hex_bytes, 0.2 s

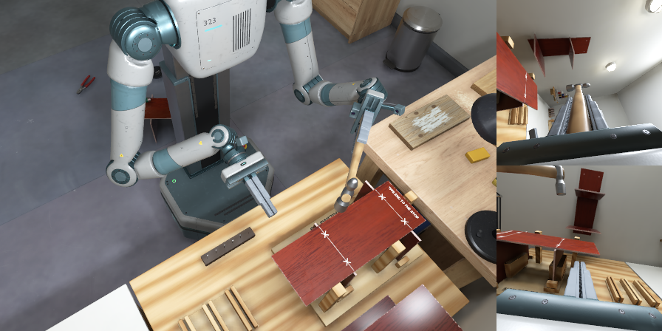R 94 992 461, 53 19 -82, -84 -1 -55, 2. L 307 814 567, -35 -24 -91, 11 -97 21, 32. Base. Camera 1987, 3 85 52, 100 -3 0

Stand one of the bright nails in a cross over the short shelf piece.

99671A904800800800F8E800800800800800800D49800800800
